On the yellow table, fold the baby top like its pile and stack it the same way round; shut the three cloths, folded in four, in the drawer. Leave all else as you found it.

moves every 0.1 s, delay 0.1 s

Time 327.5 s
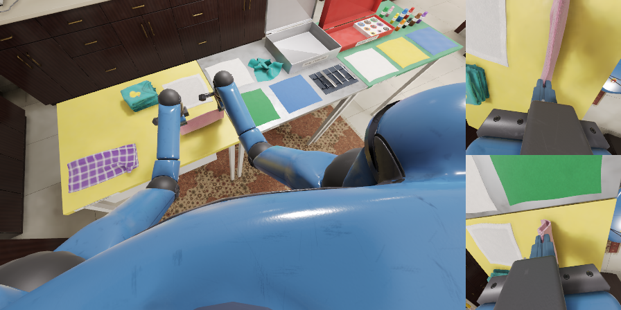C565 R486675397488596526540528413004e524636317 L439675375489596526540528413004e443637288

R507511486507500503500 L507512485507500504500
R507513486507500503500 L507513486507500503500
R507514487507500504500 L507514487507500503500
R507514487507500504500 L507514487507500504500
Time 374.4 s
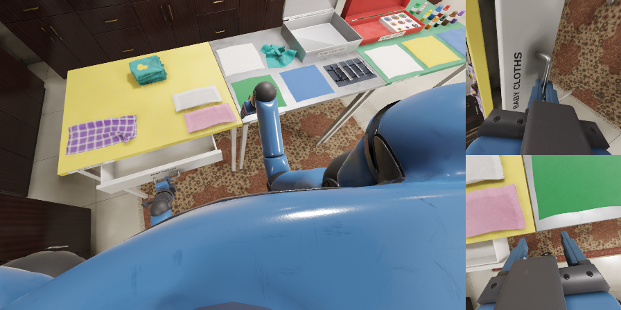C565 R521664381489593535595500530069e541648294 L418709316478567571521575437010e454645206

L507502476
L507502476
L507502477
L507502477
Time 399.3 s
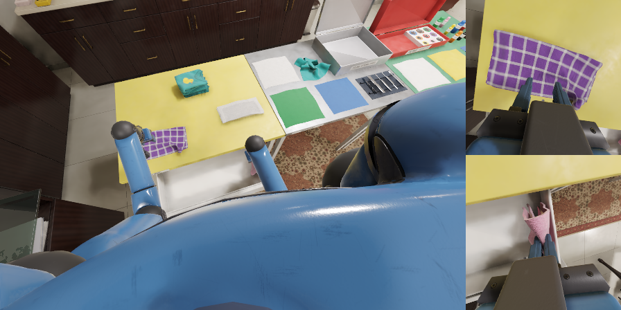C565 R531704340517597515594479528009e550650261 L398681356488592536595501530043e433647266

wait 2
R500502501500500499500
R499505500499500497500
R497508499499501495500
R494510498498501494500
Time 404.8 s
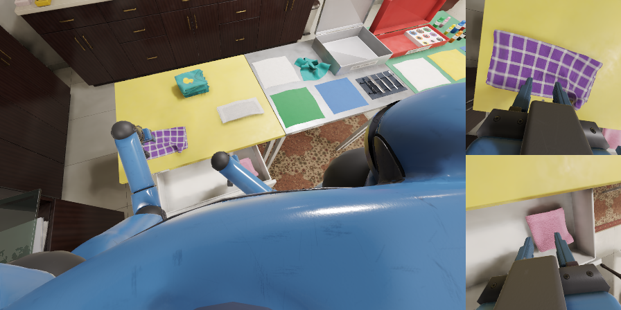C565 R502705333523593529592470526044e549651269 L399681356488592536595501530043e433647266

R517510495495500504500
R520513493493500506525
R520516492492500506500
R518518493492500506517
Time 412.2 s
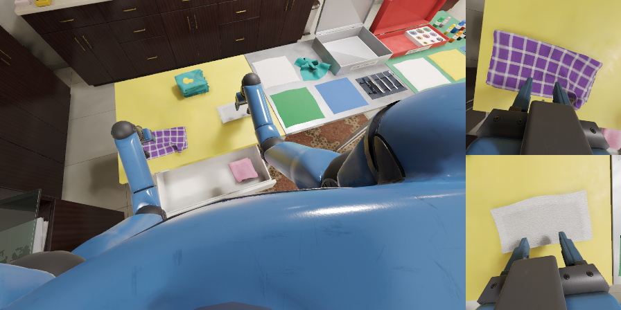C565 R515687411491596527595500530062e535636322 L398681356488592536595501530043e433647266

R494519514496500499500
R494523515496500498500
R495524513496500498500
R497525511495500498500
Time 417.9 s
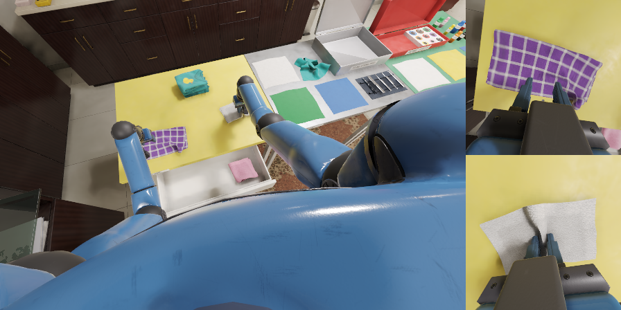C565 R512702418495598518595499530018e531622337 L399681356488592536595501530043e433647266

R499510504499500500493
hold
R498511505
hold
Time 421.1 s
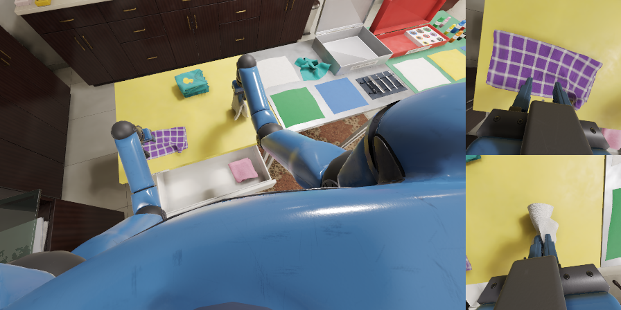C565 R511674412495599516596500529009e532628331 L399681356488592536595501530043e433647266

R497499497
R498502501
R499503503
hold
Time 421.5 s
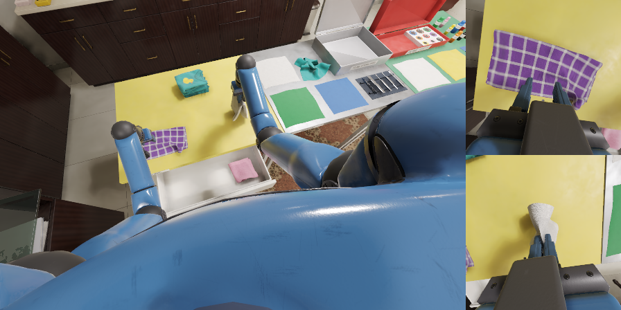C565 R510673410495599515596500530009e531630328 L399681356488592536595501530043e433647266

hold
hold
R499502504
hold
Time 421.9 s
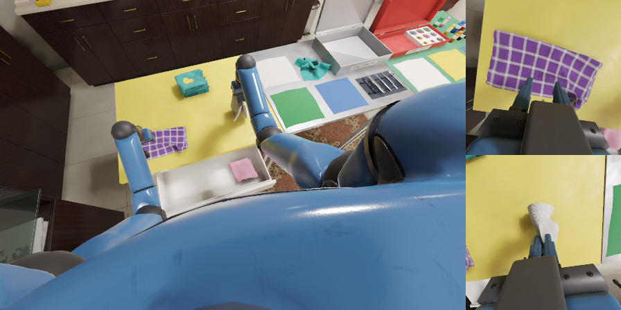C565 R510672410495599516596500530009e531630328 L398681356488592536595501530043e433647266

hold
hold
hold
hold
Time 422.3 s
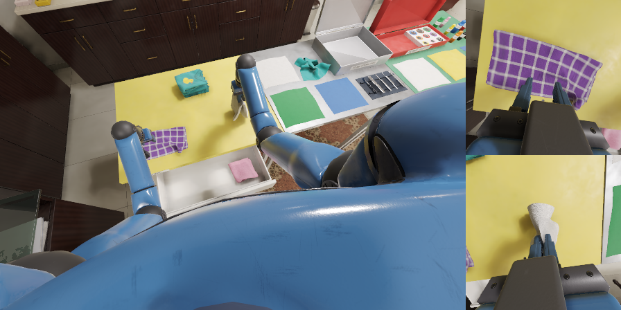C565 R510672410495599516596500530009e531630329 L399681356488592536595501530043e433647266

hold
hold
hold
hold
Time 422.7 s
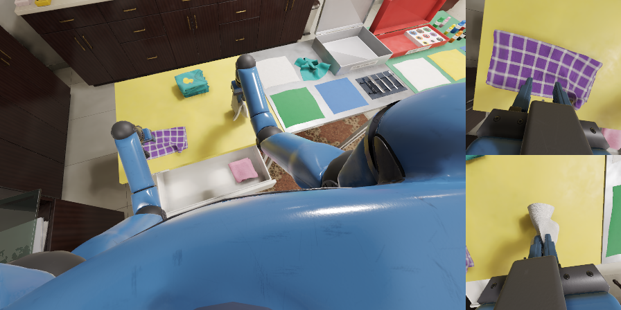C565 R510672410495599516596500530009e531630329 L399681356488592536595501530043e433647266

hold
hold
hold
hold
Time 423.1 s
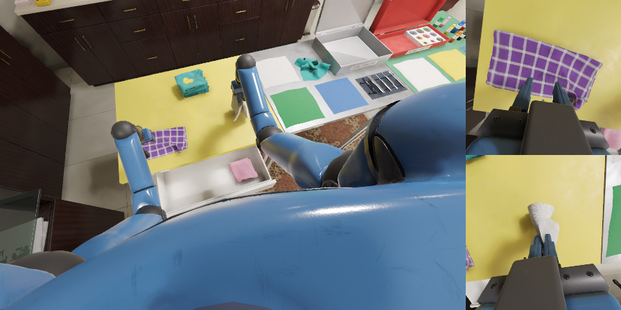C565 R510672410495599516596500530009e531630329 L399681356488592536595501530043e433647266

hold
R496502496501500500500
R492501487502500501500
R489501478502499501500
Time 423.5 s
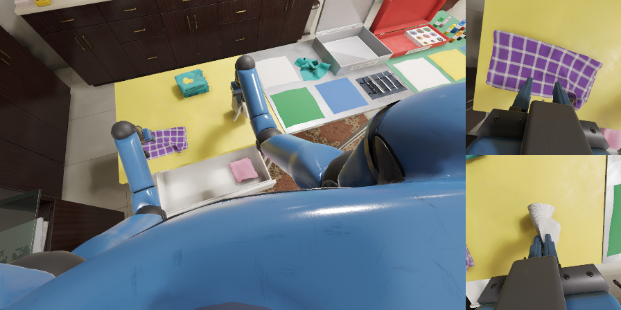C565 R509672408495598517596500530009e531631327 L398682356488592536595501530043e433647266

R486500472502499501500
R484501468503500501500
R483501466503500501500
R483501466503500501500
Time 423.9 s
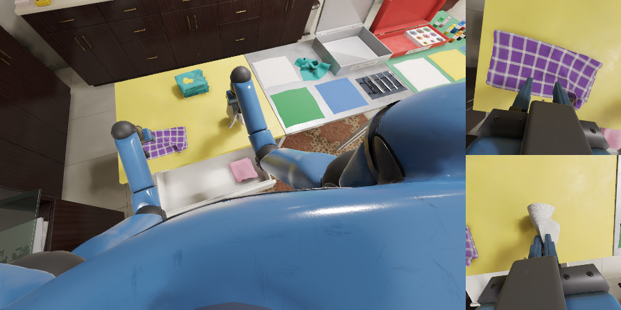C565 R503672395493597521595500530009e531639316 L399681356488592536595501530043e433647266

R482501467503500501500
R482502467503499501500
R481502467503499501500
R481502467503500502500
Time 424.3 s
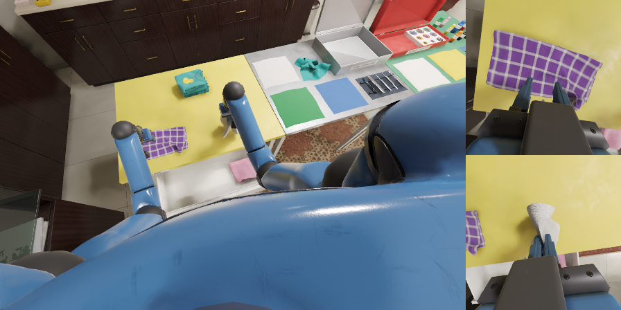C565 R496671379492596526595500530009e532645302 L398681356488592536595501530043e433647266

R481503467502500503500
R480503467502499504500
R479503467502499505500
R479503467502499505500
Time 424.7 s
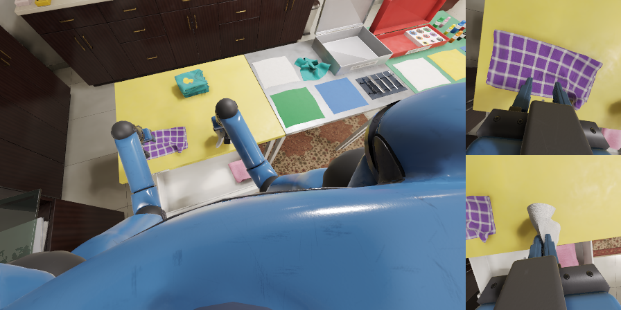C565 R487671364487594530595503531009e534649290 L399681356488592536595501530043e433647266

R478503467502499505500
R478503467502499505500
R479503467502499505500
R480504468502499505500
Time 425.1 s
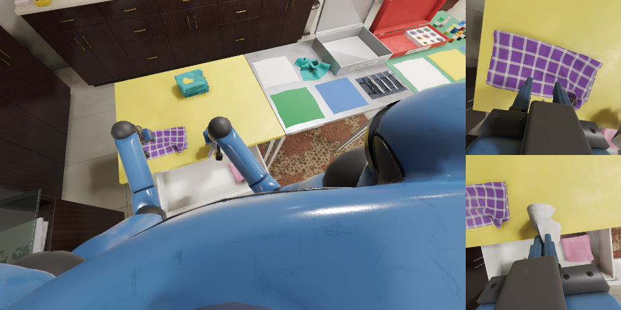C565 R478672349481592534595508532009e538651281 L399681356488592536595501530043e433647266

R479504468502499505500
R480505468500499505500
R480508468498499504500
R480513467496498504500
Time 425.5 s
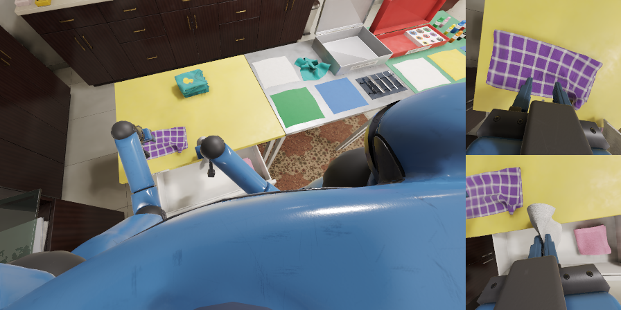C565 R469673334474590535594514533009e543651274 L398681356488592536595501530043e433647266

R480518466495498504500
R482522469494498504500
R484525473494498503500
R487528480492498502500
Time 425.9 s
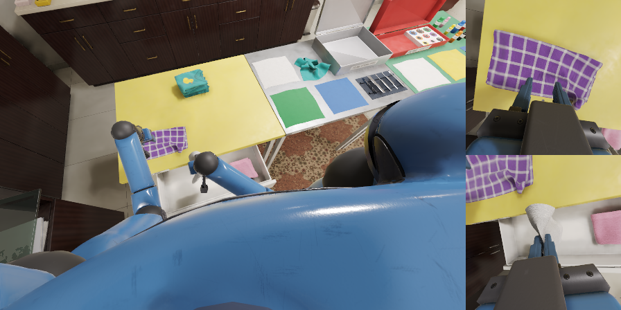C565 R461681320469591529592520533008e546651272 L399681356488592536595501530043e433647266

R489531485490498501500
R491534490489498500500
R493535494488498499500
R496531497489499499500
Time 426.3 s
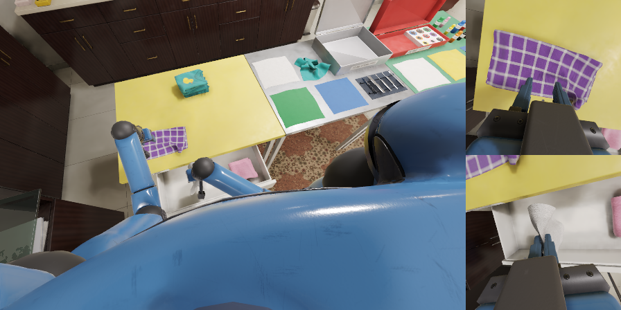C565 R456694313469594514591525533008e545651272 L398681356488592536595501530043e433647266

R497523499492499500500
R499513500
R500505501499500500500
hold
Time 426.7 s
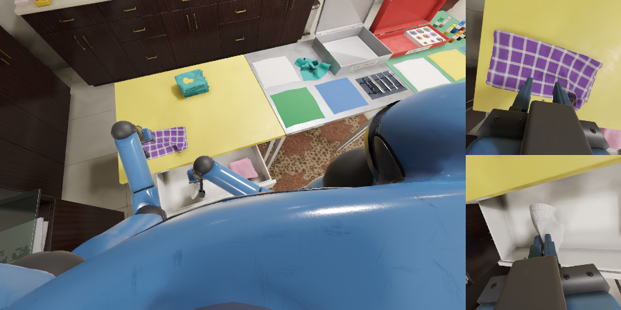C565 R456702312469595505591528531008e542651274 L399681356488592536595501530043e433647266

R499502501
hold
hold
hold
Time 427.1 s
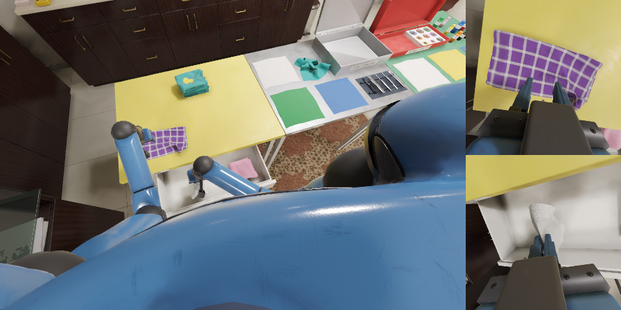C565 R456702312470595505591527531008e542651274 L399681356488592536595501530043e433647266

hold
hold
hold
hold
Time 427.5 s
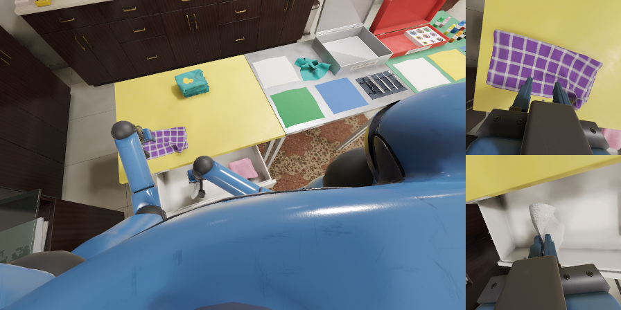C565 R456702312470595505591527531008e542651274 L398681356488592536595501530043e433647266

hold
hold
hold
hold
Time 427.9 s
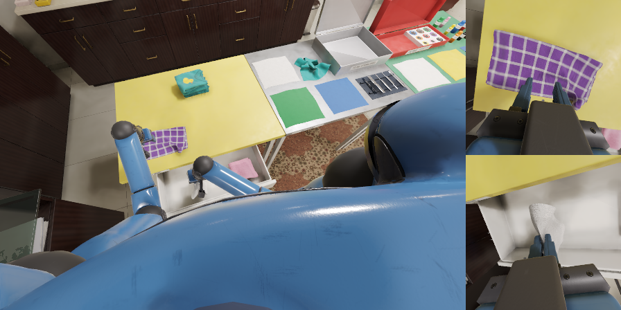C565 R456702312470595505591527531008e542651274 L399681356488592536595501530043e433647266

hold
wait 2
R501505501498500502500
R502508502497500503500
R505511503496500503500
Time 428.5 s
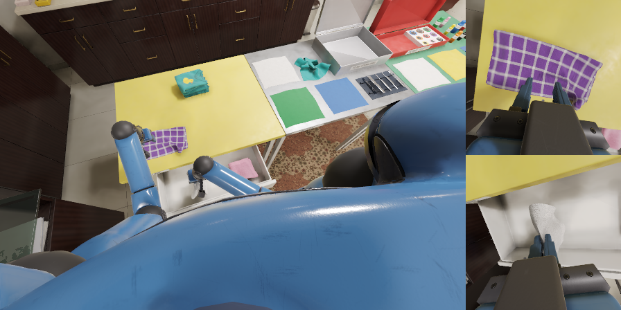C565 R456702312469595504591528531008e542651274 L399681356488592536595501530043e433647266

R507513505496499503500
R509512506496499504500
R511510507496500505500
R513509509496500506500
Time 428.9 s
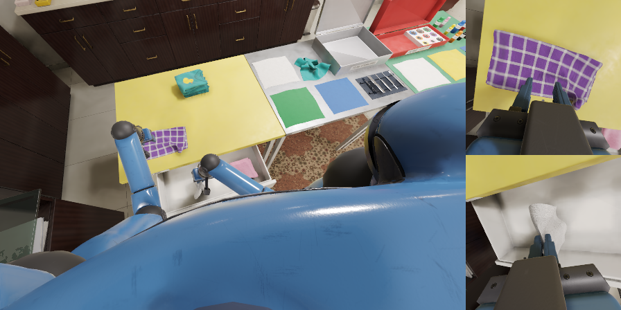C565 R459707314465594499589534530008e545651273 L399681356488592536595501530043e433647266

R513509509497499506500
R513509509497499505500
R513509508496500505500
R513510508496500505500
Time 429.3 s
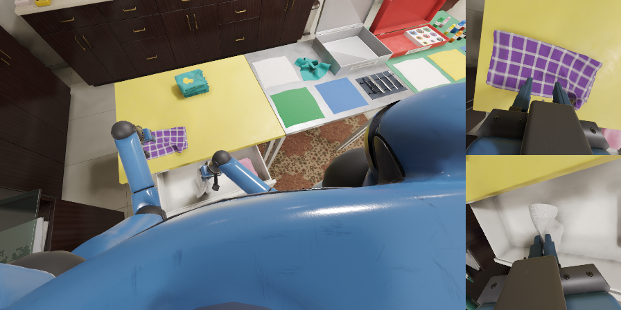C565 R465710317457590494586542529008e547651270 L398681356488592536595501530043e433647266

R512511508497499505500
R512511508497499505500
R512512507497500505500
R512512506497500505500
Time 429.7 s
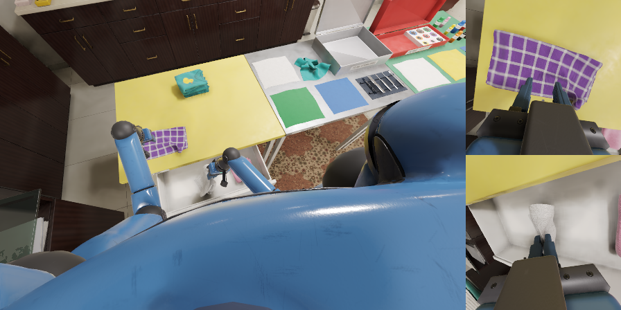C565 R471714320451586489582550527008e548651269 L399681356488592536595501530043e433647266

R511513506497500505500
R511514506497500505500
R511514506498500506500
R510514506498499506500
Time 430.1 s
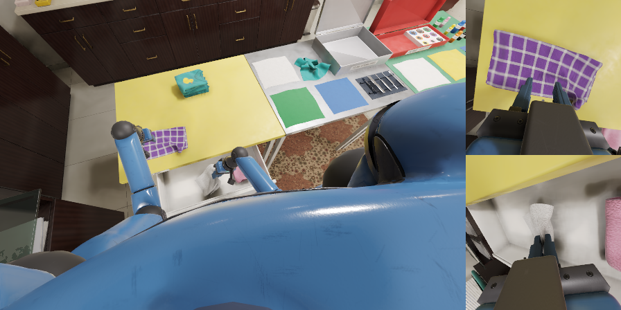C565 R476718322445582485578557525008e548651269 L398681356488592536595501530043e433647266

R510514505497499505500
R510514505497500505500
R511514505497500505500
R511514505498500504500
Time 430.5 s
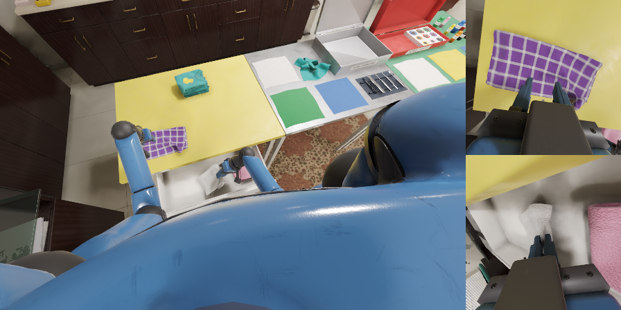C565 R481724324438577482573564524008e547651270 L398681356488592536595501530043e433647266

R509513504498500504500
R507511503498499503500
R505509503498499502500
R503506502499500501500
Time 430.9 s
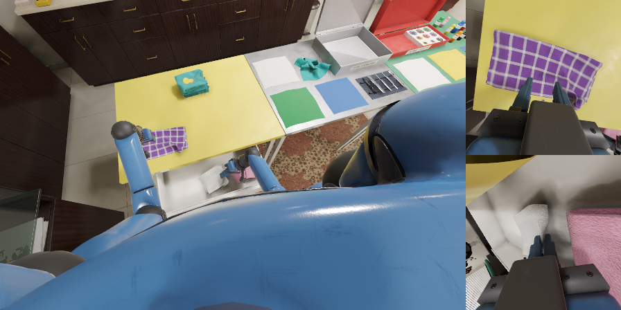C565 R485728325434572480569569522008e545651273 L398681356488592536595501530043e433647266

hold
hold
hold
R498504500500500500509
R496503499500500499514
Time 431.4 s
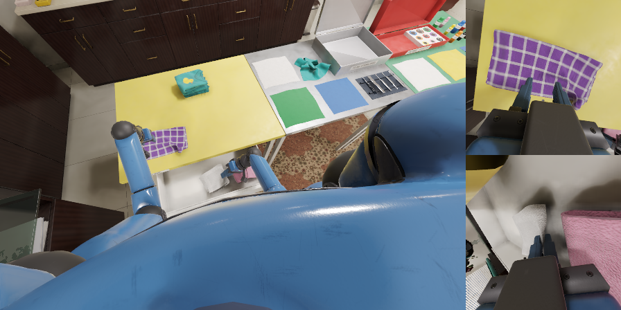C565 R486729326433571479568570522009e545651274 L399681356488592536595501530043e433647266

R495502499
R495500499500500499527
R497497500
R501495502500500499503
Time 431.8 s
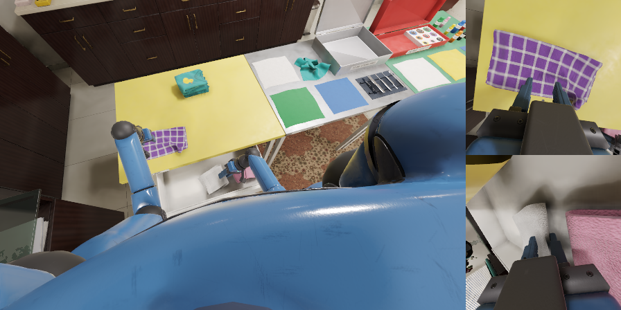C565 R484728325434572479569569522034e545651273 L398681356488592536595501530043e433647266

R510488505500500498500
R517482507501500497503
R514481506503500496500
R506482504506501494503
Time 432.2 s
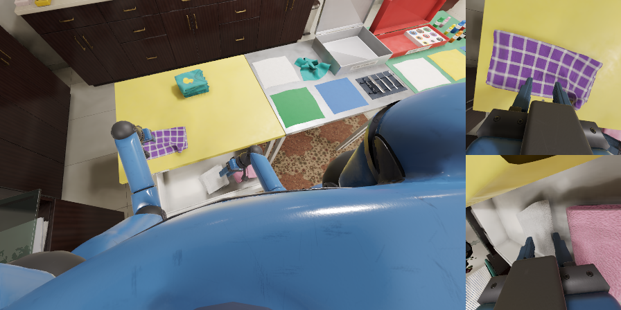C565 R488722326436574480571567522040e546651270 L398681356488592536595501530043e433647266

R501484502508502491500
R498485501509502490503
R497486500509502490500
R497487500509502491503
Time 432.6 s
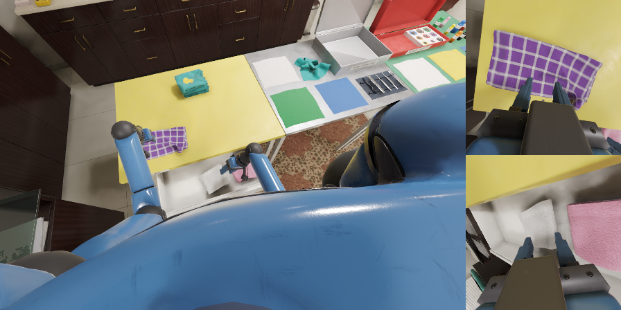C565 R490714327445583490579555527046e549651263 L399681356488592536595501530043e433647266

R496489500510502491500
R495490499509503491500
R495493499507502493500
R495496500505501496500
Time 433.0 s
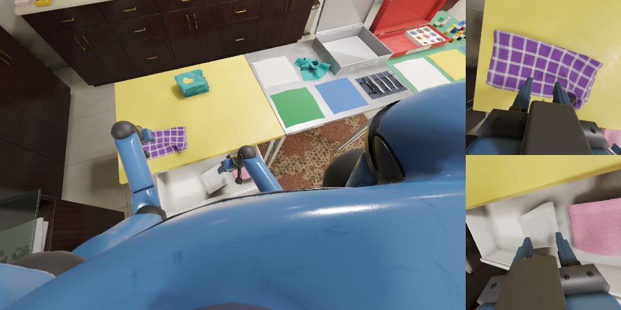C565 R488708326458591504587539531049e553650259 L398681356488592536595501530043e433647266

hold
hold
R499502501500500500500
hold
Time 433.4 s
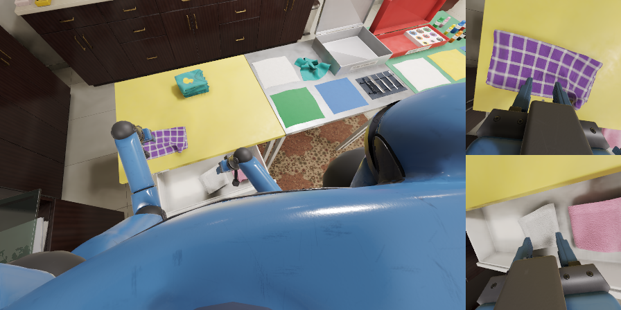C565 R487706326461592509588534532049e555650259 L399681356488592536595501530043e433647266

hold
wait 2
R500502500
hold
hold
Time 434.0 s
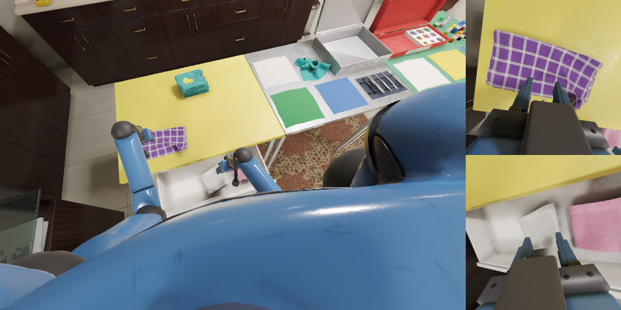C565 R487706326461592509589534532049e555650259 L399681356488592536595501530043e433647266

hold
R501498502502498498500
R502493505504496497500 L500503501501500500500
R502488508506494496500 L500503500
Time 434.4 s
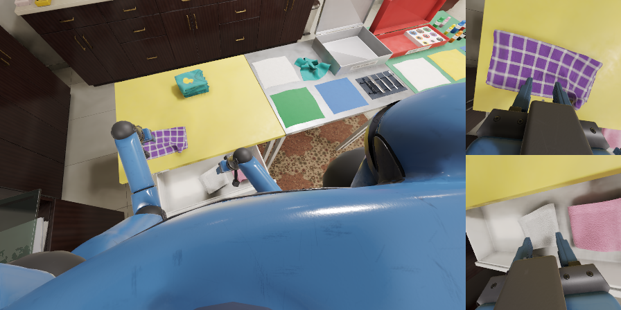C565 R487705326463592510588532534049e555650259 L399681356488592536595501530043e433647266

R503484510508492495500 L500504499501500500500
R504482512510490494500 L500504500502500501500
R504483513510490493500 L501503500
R504484514510490493500 L501503499501500500500
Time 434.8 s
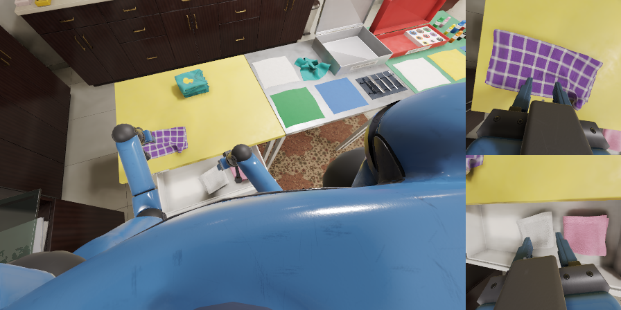C565 R489697330469593518585519549049e555650260 L399682355487591539595501530043e433647264

R505486515510490493500 L500504499502500500500
R505488516510490493500 L500504500
R505490516510490494500 L501503500502500500500
R505493517508489494500 L501504499
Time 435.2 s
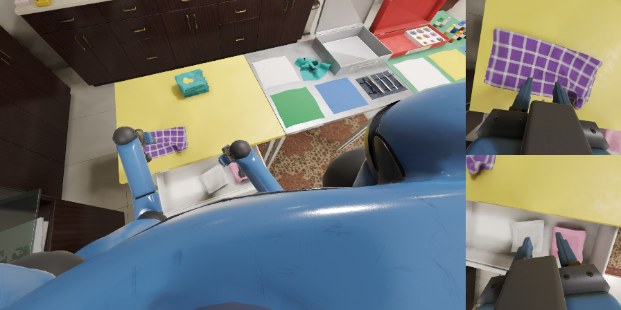C565 R491690336475593528577502563049e554650262 L399683354487590541595500530043e434648262

R505495518505487494500 L501504499501500501500
R506496521503487494500 L500503500502501501500
R506497523503487494497 L500504500
R506497524503486494500 L500504499501500500500
